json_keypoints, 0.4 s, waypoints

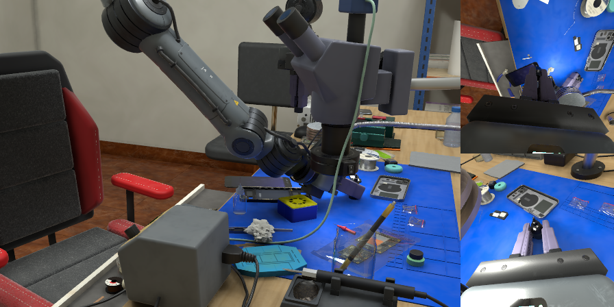R 516 110 774, 42 79 -45, 88 -47 0, 22. L 338 169 929, 0 0 -100, 100 5 0, 9. Base. Camera 946 -873 1160, -59 76 -29, 79 62 2
{"right": {"points": [466.0, 15.2, 828.6, 497.2, 119.7, 774.2, 534.5, 100.0, 774.1]}, "left": {"points": [338.1, 169.3, 1049.0, 352.4, 170.2, 929.0, 323.9, 168.8, 929.0]}, "base": [0.0, 0.0, 0.000]}

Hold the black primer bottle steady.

{"right": {"points": [450.5, 9.5, 841.5, 491.6, 108.6, 787.0, 509.2, 99.3, 787.0]}, "left": {"points": [351.0, 160.3, 1052.9, 360.9, 162.3, 932.9, 341.2, 158.9, 932.9]}, "base": [-0.2, 0.1, 0.000]}
